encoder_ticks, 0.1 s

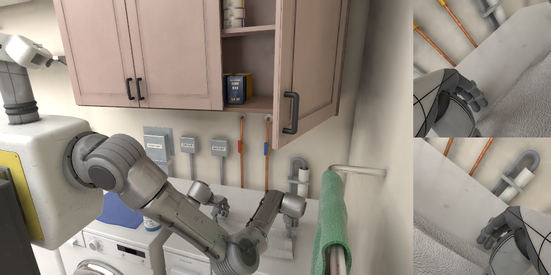R joints 13 38 2 75 44 -51 -11, 629 -576 23, 7 1 -100, 100 3 7, 53, tips 13 13 132, 25 83 135, 7 82 136, -11 83 131. L joints 66 -14 -101 48 27 -55 96, 609 -279 22, 7 -2 -100, -97 22 -7, 50, tips 13 -16 133, 25 -81 135, 7 -82 135, -11 -82 131. Torso joints 889. Camera -328 -644 754, 87 38 -32, 39 -92 -5
2194,2485,2070,2907,2554,1466,1927,53,13,13,132,25,83,135,7,82,136,-11,83,131,2795,1891,902,2590,2350,1427,3141,50,13,-16,133,25,-81,135,7,-82,135,-11,-82,131,889

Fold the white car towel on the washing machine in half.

2201,2485,2067,2896,2559,1470,1919,56,12,11,133,25,82,135,7,83,136,-11,83,131,2793,1883,899,2570,2353,1437,3136,56,12,-10,134,25,-81,135,7,-82,135,-11,-82,131,888
